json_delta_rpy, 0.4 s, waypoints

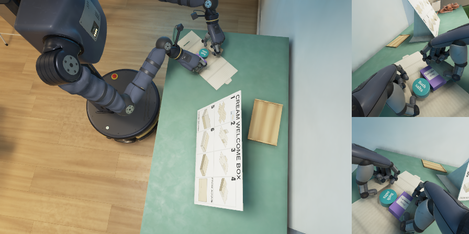R 510 29 29, 23 26 -94, 88 -47 9, 28, tips 20 17 107, 16 77 108, 6 43 74, -10 40 66, -22 39 59. L 569 100 25, -23 -24 -94, -62 78 -5, 29, tips 16 -16 107, 16 -77 107, 6 -44 74, -10 -40 66, -22 -39 60. Base. Camera 500 -581 1121, -7 28 -96, 100 5 -5

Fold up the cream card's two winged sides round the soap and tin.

{"right": {"position": {"x": 0.6, "y": -3.4, "z": 21.4}, "rotation": {"roll": -1.3, "pitch": -0.7, "yaw": 0.0}, "grip": 0.31, "thumb": {"thumb_x": -4.9, "thumb_y": -1.7, "thumb_z": 0.0}, "index": {"index_x": 0.0, "index_y": 1.0, "index_z": -0.2}, "middle": {"middle_x": 0.0, "middle_y": 0.0, "middle_z": 0.1}, "ring": {"ring_x": -0.1, "ring_y": 0.1, "ring_z": -0.7}, "little": {"little_x": 0.2, "little_y": 0.0, "little_z": 0.1}}, "left": {"position": {"x": 1.8, "y": 3.3, "z": 25.1}, "rotation": {"roll": -0.1, "pitch": 0.2, "yaw": 0.0}, "thumb": {"thumb_x": -0.1, "thumb_y": 0.2, "thumb_z": 0.1}, "index": {"index_x": -0.1, "index_y": -0.2, "index_z": -0.3}, "middle": {"middle_x": 0.0, "middle_y": 0.0, "middle_z": -0.7}, "ring": {"ring_x": -0.1, "ring_y": 0.0, "ring_z": -0.9}, "little": {"little_x": 0.3, "little_y": 0.0, "little_z": 0.1}}}
